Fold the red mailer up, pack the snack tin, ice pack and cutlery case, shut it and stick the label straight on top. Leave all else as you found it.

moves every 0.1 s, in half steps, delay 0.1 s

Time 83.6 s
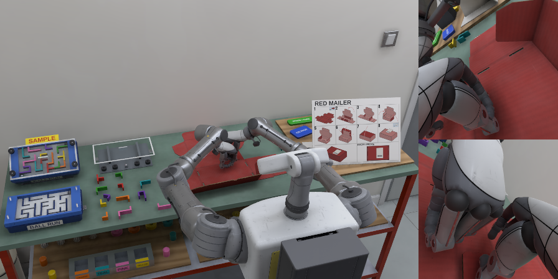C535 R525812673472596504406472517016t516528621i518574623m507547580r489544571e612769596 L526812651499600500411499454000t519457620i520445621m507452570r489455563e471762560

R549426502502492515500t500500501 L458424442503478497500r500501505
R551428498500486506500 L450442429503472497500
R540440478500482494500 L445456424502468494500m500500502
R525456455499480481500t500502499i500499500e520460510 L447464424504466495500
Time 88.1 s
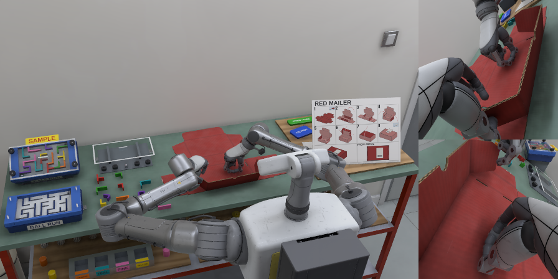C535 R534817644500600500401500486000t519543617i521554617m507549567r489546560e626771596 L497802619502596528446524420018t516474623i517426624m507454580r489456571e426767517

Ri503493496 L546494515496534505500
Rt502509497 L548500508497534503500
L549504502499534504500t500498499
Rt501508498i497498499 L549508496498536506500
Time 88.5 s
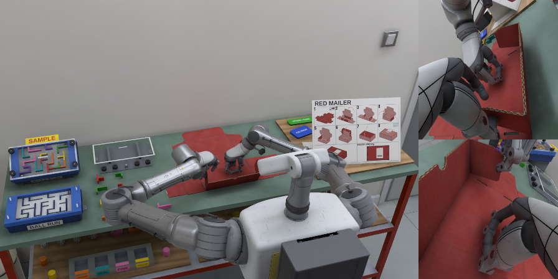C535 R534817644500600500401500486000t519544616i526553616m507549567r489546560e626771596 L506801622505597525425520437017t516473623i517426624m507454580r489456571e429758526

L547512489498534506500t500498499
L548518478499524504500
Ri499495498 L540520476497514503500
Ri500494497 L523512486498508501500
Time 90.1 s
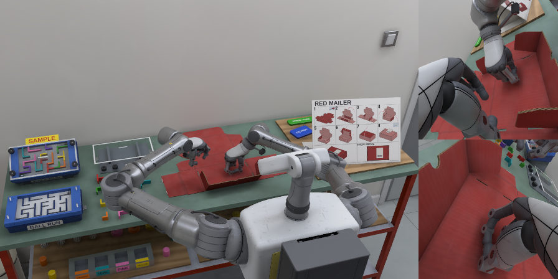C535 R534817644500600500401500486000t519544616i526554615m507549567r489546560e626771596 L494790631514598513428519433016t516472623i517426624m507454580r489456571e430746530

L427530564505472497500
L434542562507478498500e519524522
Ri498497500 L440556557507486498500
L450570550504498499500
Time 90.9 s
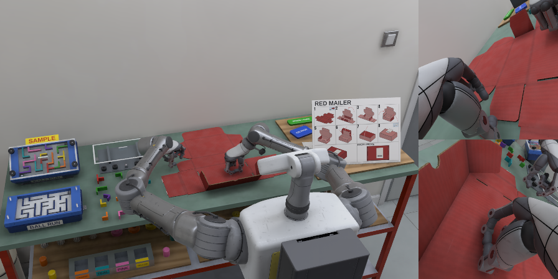C535 R534817644500600500401500486000t519544616i526554615m507549567r489546560e626771596 L470809654517596520442526423016t516472623i517426624m507454580r489456571e439759538

hold
Ri498497500
hold
hold
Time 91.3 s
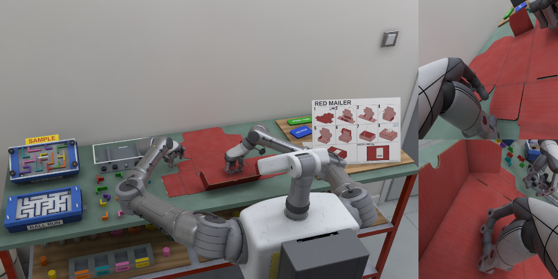C535 R534817644500600500401500486000t519544616i526554615m507549567r489546560e626771596 L470810653516597521442526423016t516472623i517426624m507454580r489456571e439759538

Ri499496499
hold
Ri499497499 L502514501
L504534501
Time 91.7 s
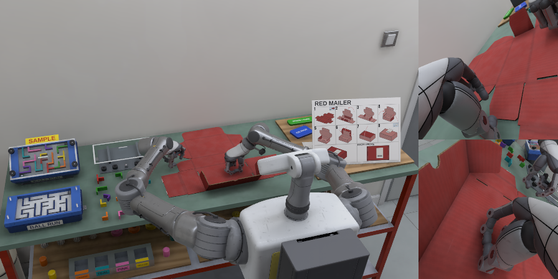C535 R534817644500600500401500486000t519544616i526554615m507549567r489546560e626771596 L470810654516597521442526423016t516472623i517426624m507454580r489456571e439759538

L504536501
Rt501507499
L508502502
L519502506t500501500
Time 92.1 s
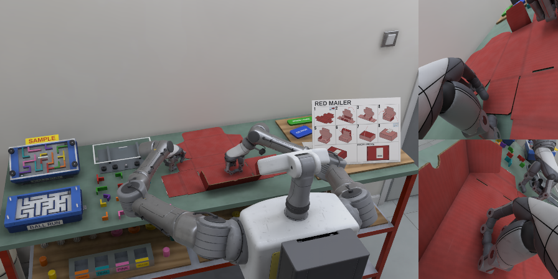C535 R534817644500600500401500486000t519545616i526554615m507549567r489546560e626771596 L471815654516597521442526423016t516472622i517426624m507454580r489456571e440762539

L521502506
hold
L508498500498500501500
L508488500497500503500
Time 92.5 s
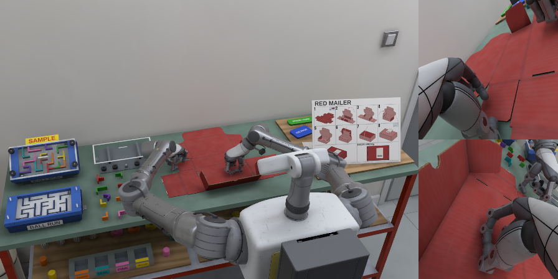C535 R534817644500600500401500486000t519545616i526554615m507549567r489546560e626771596 L473815655515597520442525423019t516475622i517426624m507454580r489456571e441762540

L510474503494500505500t501497499
L513462504490500505500t501495499
L521458508487500509500t501494499e522456533
L530456511486500511500t501493499
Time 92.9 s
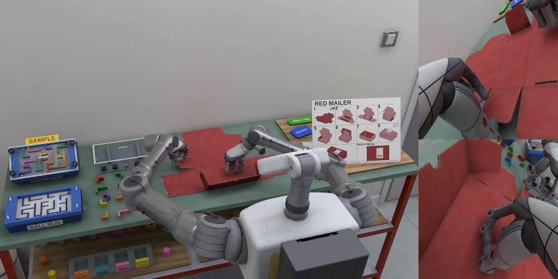C535 R534817644500600500401500486000t519545616i526554615m507549567r489546560e626771596 L474809655511598515441519422021t515477623i517426624m507454580r489456571e442758542

L538458513486498511500t501492498
L544466515487498509500t502491498
L526470510492500506500t502491498
L492470498498500501500t502491499
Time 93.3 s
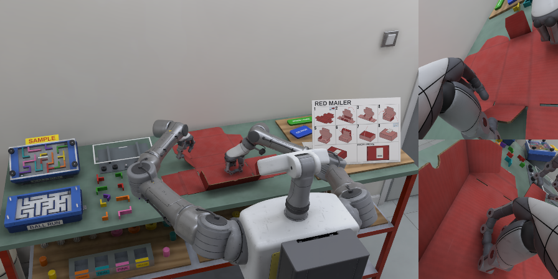C535 R534817644500600500401500486000t519545616i526554615m507549567r489546560e626771596 L481800657504600505440507420018t516474621i517426624m507454580r489456571e448748549

L454490485506500495500t500498500
L432526476514500489500t499503501
L441566481519500485500t499505501
L471590494521500483500e486574471
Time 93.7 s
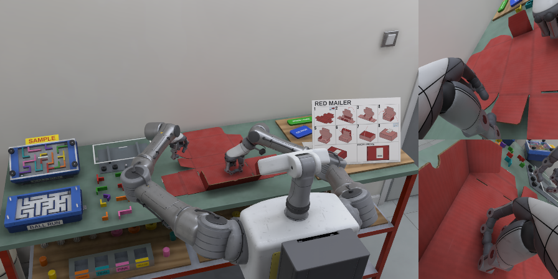C535 R534817644500600500401500486000t519545616i526554615m507549567r489546560e626771596 L471802654508599511440514421014t516470621i517426624m507454580r489456571e443750544

L494574500516500488500e500556485
L501534502
L502506501502498499500
hold
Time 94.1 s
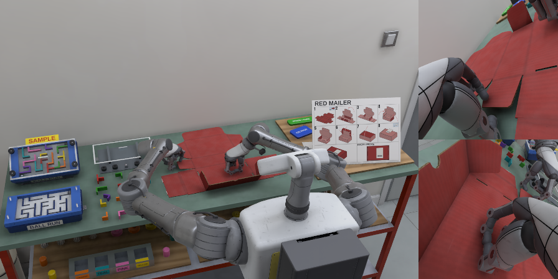C535 R534817644500600500401500486000t519545616i526554615m507549567r489546560e626771596 L469814655515597521442526423016t516472622i517426624m507454580r489456571e441761540

hold
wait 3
L504500501
L521500506
L535500510
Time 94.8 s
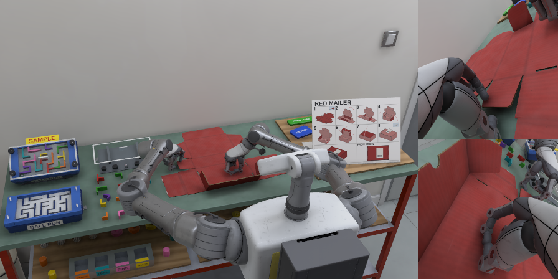C535 R534817644500600500401500486000t519545616i526554615m507549567r489546560e626771596 L469814654515597521442526423016t516472622i517426624m507454580r489456571e440761539

L525500507
L510496503500502500500
L506478500503504497500
L512458501508504494500
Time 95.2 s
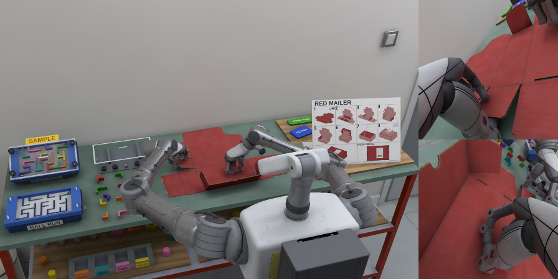C535 R534817644500600500401500486000t519545616i526554615m507549567r489546560e626771596 L474814656516597521442526423017t516472622i517426624m507454580r489456571e442761541

L526450505511506491500
L539454509514510489500
L552464513514512489500
L560476517511512491500e527508522
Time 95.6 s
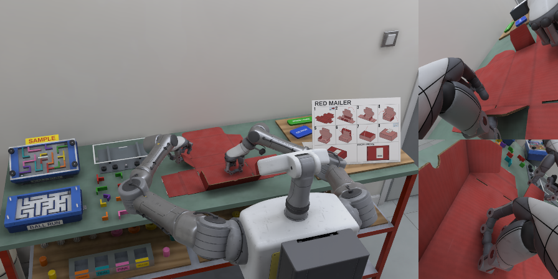C535 R534817644500600500401500486000t519545616i526554615m507549567r489546560e626771596 L480804657523594527440535428017t516473622i517426624m507454580r489456571e441760541

L565490519504512495500t500499501e539502532
L567502519498512499500e548500541
L565518519494512505500
L559532519491510510500
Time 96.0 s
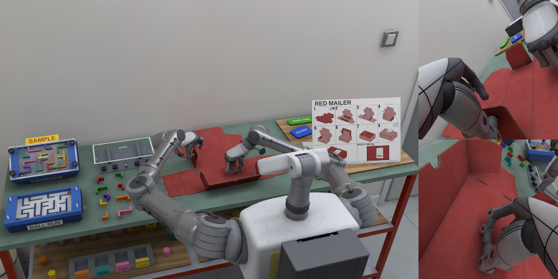C535 R534817644500600500401500486000t519545616i526554615m507549567r489546560e626771596 L494801662529591528435540436018t516473623i517426624m507454580r489456571e448761547

L547544516490504514500
L536552511488500513500t500498499
L519534506493500508500
L504506501499500502500
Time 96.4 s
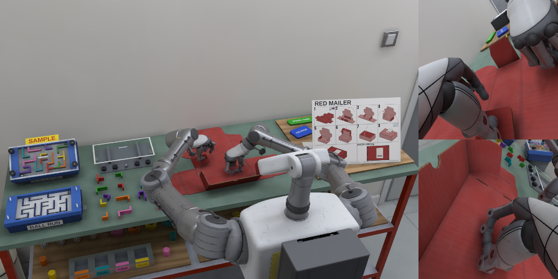C535 R534817644500600500401500486000t519545616i526554615m507549567r489546560e626771596 L504810665522596520429530436017t516472623i517426624m507454580r489456571e460761555

L478470491507500492500
L457440483513500485500
L445422474510502488500t500501500e443478467
L442420464503506497500
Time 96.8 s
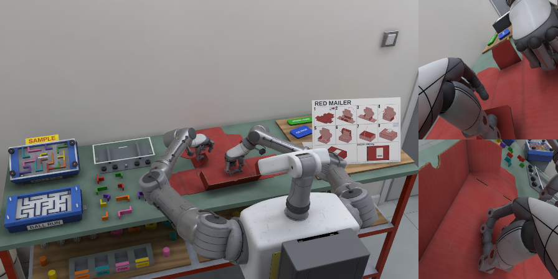C535 R534817644500600500401500486000t519545616i526554615m507549567r489546560e626771596 L501805664526594523430535437015t516471622i517426624m507454580r489456571e455761552

L436440448499512502500
L431468430496514505500
L425488420494514507500
L426498418492516506500e450490448
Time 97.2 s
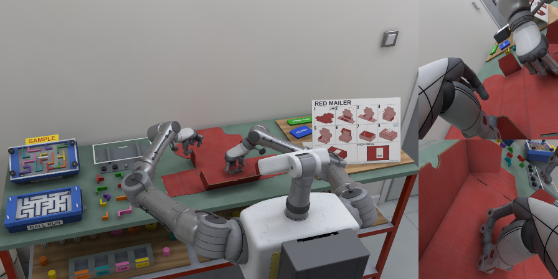C535 R534817644500600500401500486000t519545616i526554615m507549567r489546560e626771596 L487792652527594523426535443016t516472622i517426624m507454580r489456571e442756542

L428506417492516506500e454492449
L432514418494514505500e456498444
L437536421494510505500
L442556427494508505500
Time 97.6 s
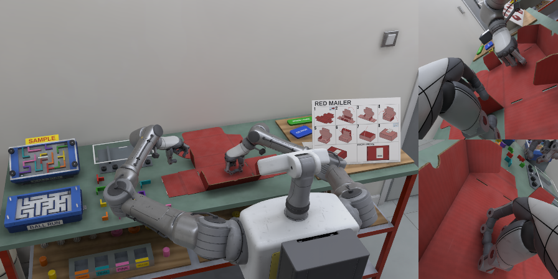C535 R534817644500600500401500486000t519545616i526554615m507549567r489546560e626771596 L472793634524595517419530450016t516472622i517426624m507454580r489456571e430754529

L451572434495504503500
L460576443496502501500
L478550467
L493516490
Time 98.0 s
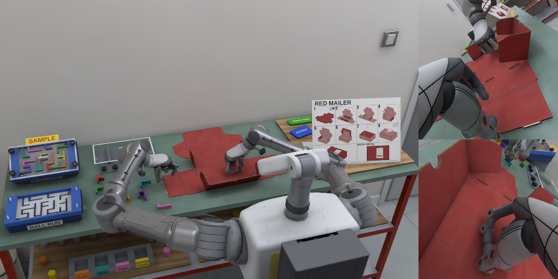C535 R534817644500600500401500486000t519545616i526554615m507549567r489546560e626771596 L461808619523596514417527452016t516472622i517426624m507454580r489456571e424760517

hold
hold
hold
hold
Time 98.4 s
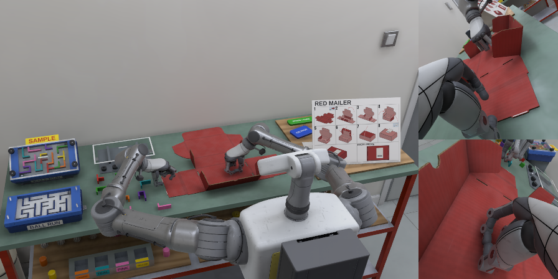C535 R534817644500600500401500486000t519545616i526554615m507549567r489546560e626771596 L460810618523596513416526452016t516472622i517426624m507454580r489456571e423761516

hold
L504522501
L506540500
L504532499
L504510501e503498505
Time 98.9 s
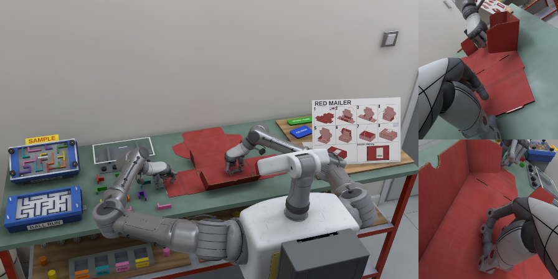C535 R534817644500600500401500486000t519545616i526554615m507549567r489546560e626771596 L460815618523597513416526452016t516472622i517426624m507454580r489456571e424763516

L513502504
L523502507t500501501
L519500506
L510500503500500500500
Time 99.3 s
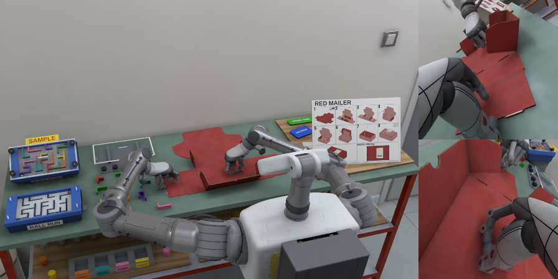C535 R534817644500600500401500486000t519545616i526554615m507549567r489546560e626771596 L463815619522597513416526452019t516475622i517426624m507454580r489456571e424763517

L508496502499500502500
L508488502499500504500t501496500
L509478505496500505500t501495499
L511470505495500509500t501493499
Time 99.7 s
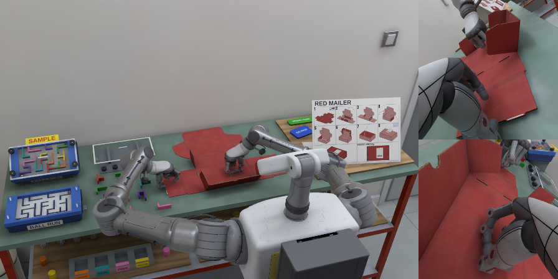C535 R534817644500600500401500486000t519545616i526554615m507549567r489546560e626771596 L463813619520597512416523451021t515477623i517426624m507454580r489456571e424762517

L519464507494500513500t501492499
L526458510492500514500t502490498
L538460513490500514500t502489498
L546464515492500514500t502487497
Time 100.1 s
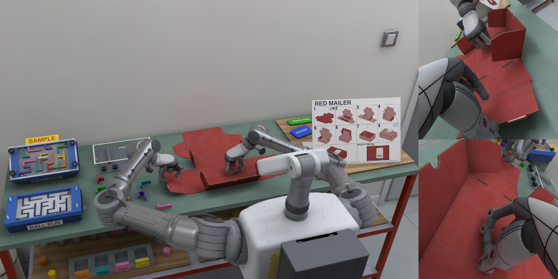C535 R534817644500600500401500486000t519545616i526554615m507549567r489546560e626771596 L466805620511599506414512450023t515478624i517426624m507454580r489456571e425755521

L551472517495500511500t503485497
L546480513t503484497
L506482500501500496500t503483497
L458488486502500492500t502487498e485494479
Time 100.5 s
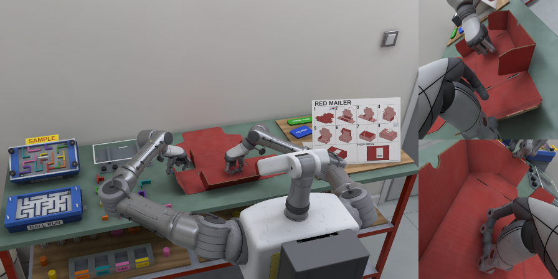C535 R534817644500600500401500486000t519545616i526554615m507549567r489546560e626771596 L474798622504600503413505450015t516471621i517426624m507454580r489456571e428750527

L429512477506500487500t500500501
Ri499496500 L428544475509500484500t499508502
L453576484512500481500t498509502
L478588496512500479500
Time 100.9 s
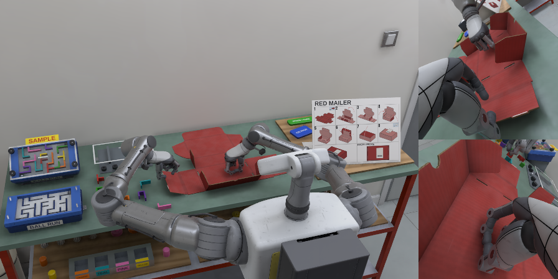C535 R534817644500600500401500486000t519545616i526554615m507549567r489546560e626771596 L460804618514599508415516451012t517468621i517426624m507454580r489456571e424753519

L496560501508500486500
L502520501
L502502499
Lt500501500
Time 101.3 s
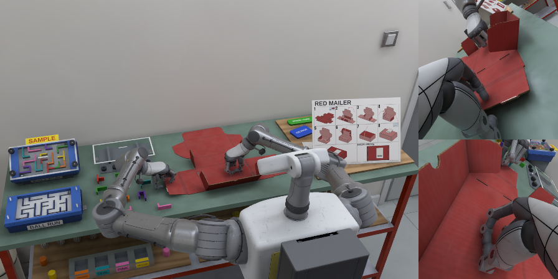C535 R534817644500600500401500486000t519545616i526554615m507549567r489546560e626771596 L459814618523596513416526452016t516472622i517426624m507454580r489456571e424763516

hold
hold
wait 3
L521498508501500496500i500501500e505500510
L539496516505500491500
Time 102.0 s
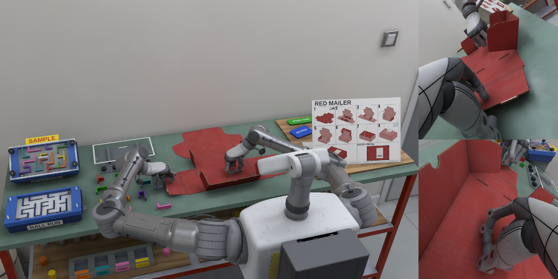C535 R534817644500600500401500486000t519544616i526554615m507549567r489546560e626771596 L459814618522597513416526452017t516473622i517426624m507454580r489456571e424763516

L534482512511500482500
L521466506516500473500
L522460504514500473500
L533462509511500478500
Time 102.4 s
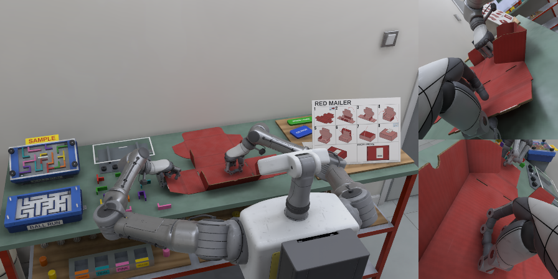C535 R534817644500600500401500486000t519544616i526554615m507549567r489546560e626771596 L466810620534592520421540454017t516473622i517426624m507454580r489456571e425766515

L540456514507500490500
L542450514503500497500e502482515
L544448513t500499500e501472519
L546452515t500498500
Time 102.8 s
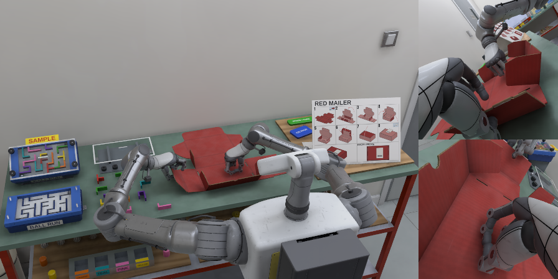C535 R534817644500600500401500486000t519544616i526554615m507549567r489546560e626771596 L474800623543587525425550457018t516474622i517426624m507454580r489456571e425766516

L549456516
L553460518t500497500
L557466519
L559472519
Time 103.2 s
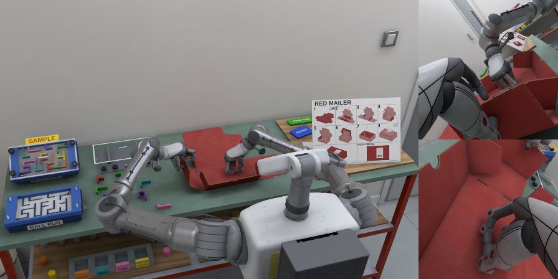C535 R534817644500600500401500486000t519544616i526554615m507549567r489546560e626771596 L484790626543587525425550457018t516474622i517426624m507454580r489456571e426761520

L561480520t500497500e518488532
L561482520e519486535
L547474516499500502500
L526464512498500506500t500499500
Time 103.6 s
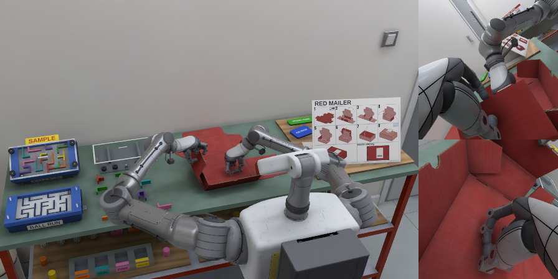C535 R534817644500600500401500486000t519544616i526554615m507549567r489546560e626771596 L497785631543587525425550457015t516471622i517426624m507454580r489456571e429758527

L495452517496500513500
L471452527495500524500
L468478547495502532500t500501500
L471506563495504538500
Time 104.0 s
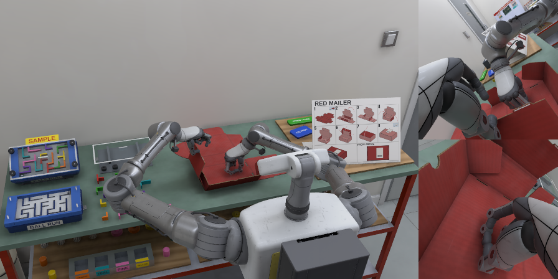C535 R534817644500600500401500486000t519544616i526554615m507549567r489546560e626771596 L497776635534591522420541456015t516471622i517426624m507454580r489456571e432749533

L478520569495504538500e565462571
L478524569497504539500t500501500e573466571
L477528571497504541500e583472572
L479536567497504539500e594480571
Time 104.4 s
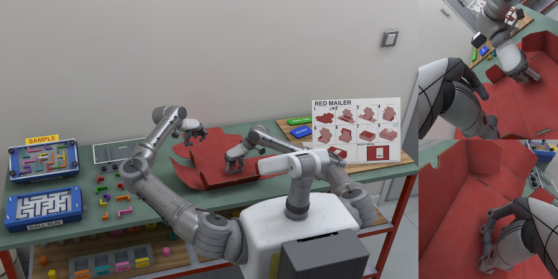C535 R534817644500600500401500486000t519544616i526554615m507549567r489546560e626771596 L490779649509598518411516458016t516472622i517426624m507454580r489456571e445741547

L484562549499502531500e575504551
Re499508498 L489582530500500521500
L492560514501500511500
L497522503
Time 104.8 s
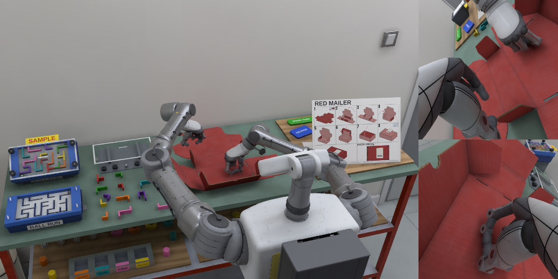C535 R534817644500600500401500486000t519545616i526554615m507549567r489546560e626771596 L486791660487598516409495459016t516472622i517426624m507454580r489456571e460740558

hold
hold
hold
hold
hold
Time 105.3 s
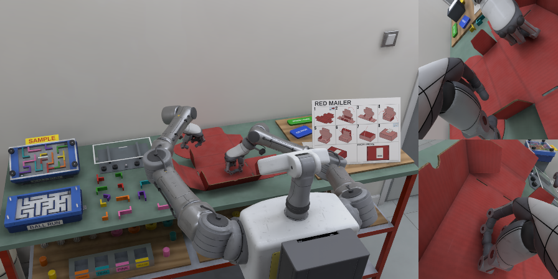C535 R534817644500600500401500486000t519545616i526554615m507549567r489546560e626770596 L486794660486598517409494459016t516472622i517426624m507454580r489456571e461741558

L498502499
hold
hold
L501500498
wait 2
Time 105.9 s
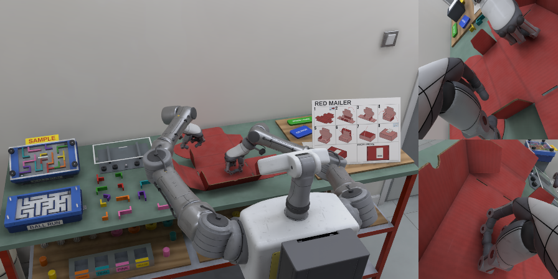C535 R534817644500600500401500486000t519545616i526554615m507549567r489546560e626770596 L486794660486598517409494459016t516472622i517426624m507454580r489456571e461741558

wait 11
L500504500t500499500
L496520499i500501500
L492538498
L494546498
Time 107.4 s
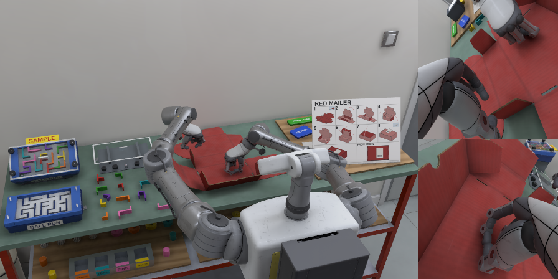C535 R534817644500600500401500486000t519545616i526554615m507549567r489546560e626770596 L485796660486598517409494459016t516472622i517427624m507454580r489456571e461742558

L498542499
L501526498
L501510498
hold
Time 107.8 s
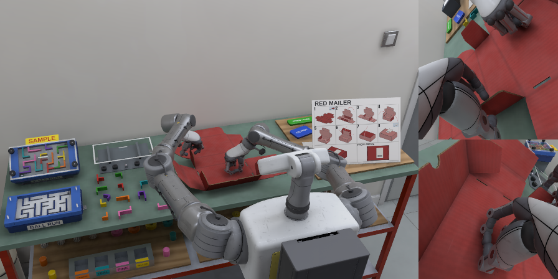C535 R534817644500600500401500486000t519544616i526554615m507549567r489546560e626770596 L485804660486598516409494459015t516471622i517427624m507454580r489456571e461747558

Lt500498500i500502500
Lt501495500i501505500
Lt501495500
Lt501495500i501505500
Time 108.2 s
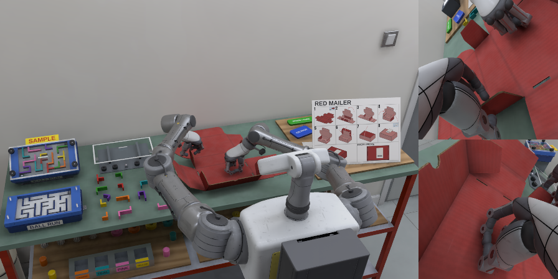C535 R534817644500600500401500486000t519545616i526554615m507549567r489546560e626770596 L485804660486598517409494459013t516470622i518429624m507454580r489456571e461747558

Lt501495500i500505500
Lt501495500i500505500
Lt501495500i500505500
Lt501495500i501505500
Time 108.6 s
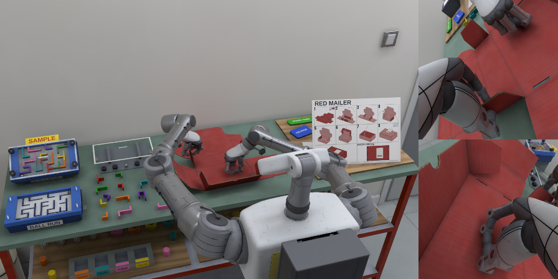C535 R534817644500600500401500486000t519545616i526554615m507549567r489546560e626770596 L485804660486598517409494459003t517463622i518435624m507454580r489456571e461747558

Lt501495500i501505500
Lt501495500i501506500
Lt501495500i500506500
Lt500496498i500504497
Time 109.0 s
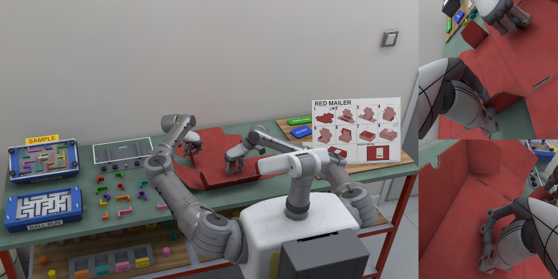C535 R534817644500600500401500486000t519545616i526554615m507549567r489546560e626770596 L485804660486598517409494459000t518458623i519440624m507454580r489456571e461747558

Lt501488494i502512492m500500497r500500498
Lt502480489i504519486r500500497
Lt503478489i505521486m500500496
Lt502478489m500500497r500500497
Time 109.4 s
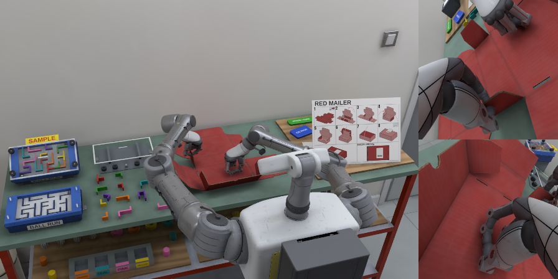C535 R534817644500600500401500486000t519545616i526554615m507549567r489546560e626770596 L485804660486598517409494459000t519456622i520441624m507453577r489456569e461747558

Lt502479490m500500497r500500497
Lt502479490m500500497r500500497
Lt502479489m500500497r500499497
Lt502479489i505522486m500500497r500499497
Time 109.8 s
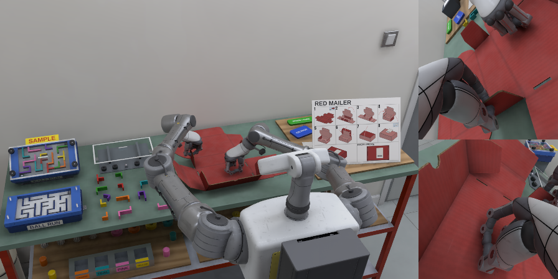C535 R534817644500600500401500486000t519545616i526554615m507549567r489546560e626770596 L485804660486598517409494460000t519455622i519441624m507453574r489456565e461747558

Lt502479489m500500497r500499497
Lt502479490m500500497r500499497
Lt502479490m500499497
Lt502479489r500499498
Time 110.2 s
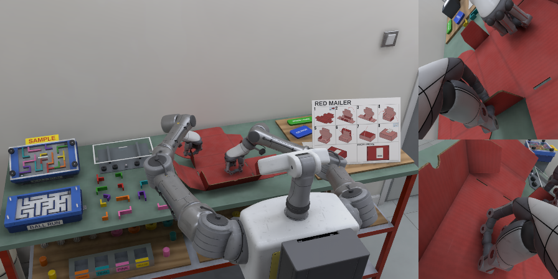C535 R534817644500600500401500486000t519545616i526554615m507549567r489546560e626770596 L485804660486598517409494460000t519455622i519441624m507453570r489455561e461747558

L498496493t502479489m500499499r500499499
L505486476503500503500t502479489m500499499
L512480460505498504500t502479489
L513480450505498504500t502480489i505522485
